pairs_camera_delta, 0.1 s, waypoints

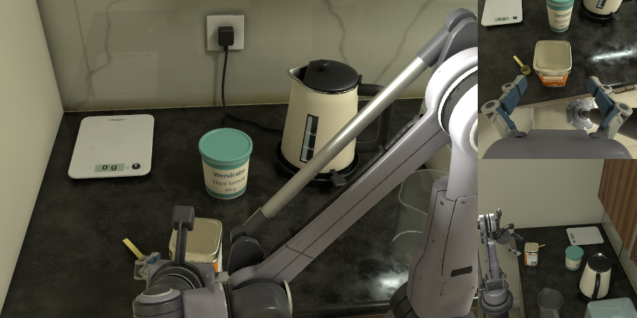R -63 154 751, 7 -2 100, 99 8 -7, 106. Camera 714, 1 -77 -63

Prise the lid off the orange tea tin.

position x=-2 y=+2 z=+4 rotation rx=-0.3 ry=+0.2 rz=+0.6
